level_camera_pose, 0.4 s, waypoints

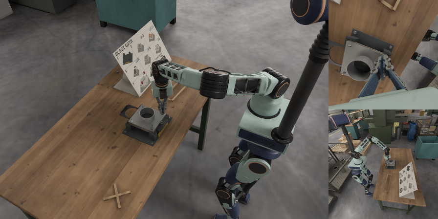R -21 1043 1004, 0 100 0, 99 0 17, 2. Base. Camera 1140, -1 72 69, 100 1 0
R495761501500600500599500517002 B500500500

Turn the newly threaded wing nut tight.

R495761501501600500594499535039
